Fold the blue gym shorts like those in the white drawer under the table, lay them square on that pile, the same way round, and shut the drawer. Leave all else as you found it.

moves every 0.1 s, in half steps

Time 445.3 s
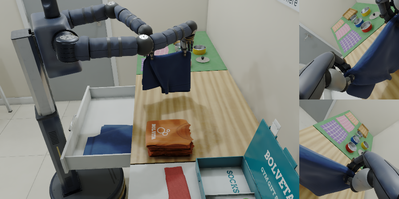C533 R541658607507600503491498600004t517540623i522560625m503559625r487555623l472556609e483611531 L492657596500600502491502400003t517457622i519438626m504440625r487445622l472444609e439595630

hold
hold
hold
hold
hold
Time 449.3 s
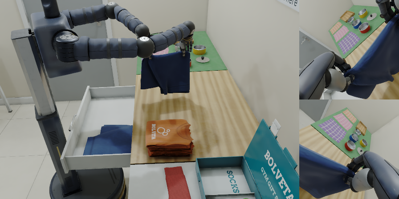C533 R539658605507600502498498600004t517540623i522560625m503559625r487555623l472556609e484612525 L489657598500600502484502401003t517457622i519438626m504440625r487445622l472444609e438597635

R485498490500512500500 L482500513500512500500
R483496489500512500500 L479498514500514500500
R482498486502514501500 L477498515500516500500
R480498485502516501500 L476498517500516500500m501509496
R477498484500518500500 L477498519500516500500e486476531
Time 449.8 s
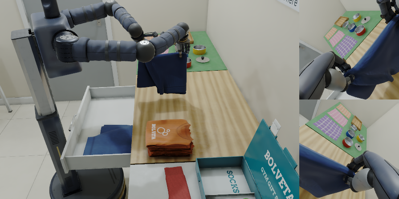C533 R534658602507600502512497599004t517540623i522560625m503559625r487555623l472556609e485612514 L483657602501600502470502405003t517457622i519438626m504440625r487445622l472444609e436595644

R474496485500518500500 L477500519500518500500e484466532
R474498485502518501500 L475498519500520500500e483474534
R472498484502518501500 L474498520502520501500e483482534
R471500483502520501500 L476500521503520499500
R471496483502520501500 L477500522501522498500
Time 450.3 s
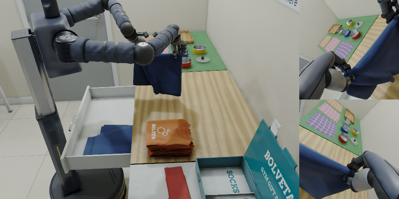C533 R527658597507600502529496596004t517540623i522560625m503559625r487555623l472556609e484610502 L477657607502600502452503412003t517457622i519438626m504440625r487445622l472444609e431589653

R469498482500520500500e496482469 L476498521500522500500
R466498483500522500500 L475498523500522500500
R464498482502522501500 L476498524500522500500
R464496484502522501500 L477498522500522500500
R462500483499522502500 L478500520500524500500
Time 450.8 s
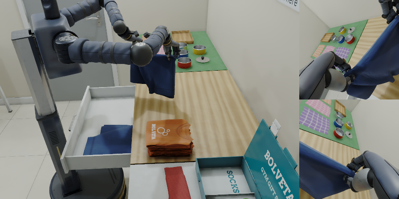C533 R517658593508600502548495588004t516540623i522560625m503559625r487555623l472556609e482606494 L471657614503600502434503425002t518457622i519438626m504441625r487445622l472444609e424587664

R462500483501522503500t503528486 L480500521500524500500
R462498483502522501500 L480500521500522500500
R460498482500522500500 L483500520500522500500
R459498483500522500500m501491496l500499500 L483500520503524499500
R460498486501522503500 L483498520503524499500
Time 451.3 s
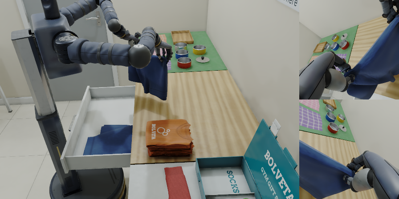C533 R506658588508600501565494576004t517540623i522560625m503559625r487555623l472555609e480606488 L466657619504600502419504441002t518457622i519438626m504441625r487445622l472444609e415586674

R460500486501522503500 L484498519500522500500
R459500488500520500500e501492498 L486500518500520500500
R459498488500520500500e503492504 L487500516500520500500
R461498489500520500500 L486500515500520500500
R461500489499518502500 L488500514500520500500
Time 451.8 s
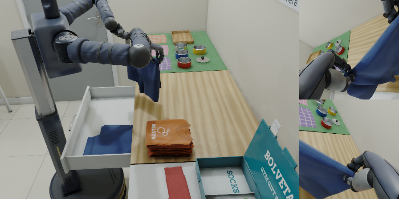C533 R496658585507600500578494562004t517540623i522560625m504559625r487555623l472555609e480606488 L463657624504600501409504459002t518457622i519438626m504441625r487445622l472444609e406586683

R463498492501518503500 L489498512500520500500
R466500492502518501500 L490498511501518498500
R466500492500516500500 L492500512501516498500
R468498493500514500500 L493500510500516500500
R469498495500512500500 L494498508500514500500
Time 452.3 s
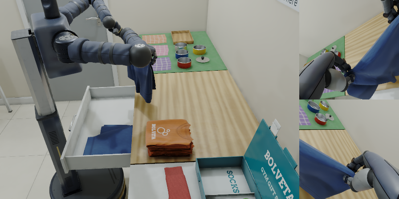C533 R486658583507600500587494549004t517540623i522560625m504559625r487555623l472555609e481607491 L461657627505600501403505474002t518457622i519438626m504441625r487445622l472444609e398587688

R471500496499512502500 L494498508500512500500e478494511
R476500494499512502500 L494500508500512500500
R478498495500510500500 L495500506500512500500
R481498497500508500500 L495500504500508500500
R486498497500506500500 L496498503500506500500
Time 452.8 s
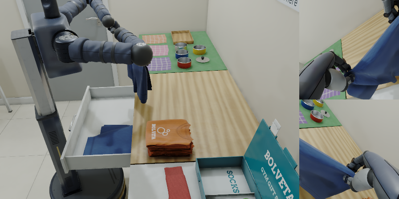C533 R480657582506600500591494541004t517540623i522560625m504559625r487555623l472555609e482607495 L459658628505600501401505484002t518457622i519438626m504441625r487445622l472444609e393586691

R492500498500504500500
hold
hold
hold
hold
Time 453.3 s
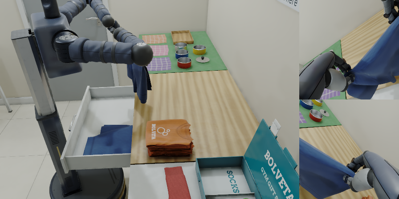C533 R480658582506600500592494540004t517540623i522560625m504559625r487555623l472555609e483608496 L459657628505600501401505485002t518457622i519438626m504441625r487445622l472444609e392586691

hold
hold
hold
hold
hold
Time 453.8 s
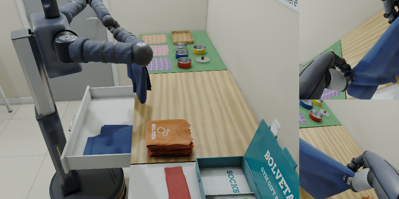C533 R480658582506600500592494540004t517540623i522560625m504559625r487555623l472555609e483607496 L459657628505600501401505485002t518457622i519438626m504441625r487445622l472444609e392586691

hold
hold
hold
hold
hold
B499500500
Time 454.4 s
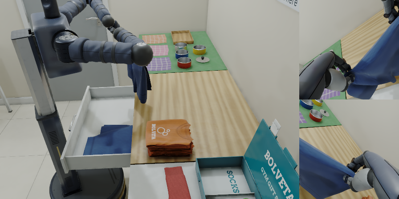C533 R480658582506600500592494540004t517540623i522560625m504559625r487555623l472555609e483607496 L459657628505600501401505485002t518457622i519438626m504441625r487445622l472444609e392586691

B491500501
B478500504
L493496496 B463499512
B452498520
B445498519
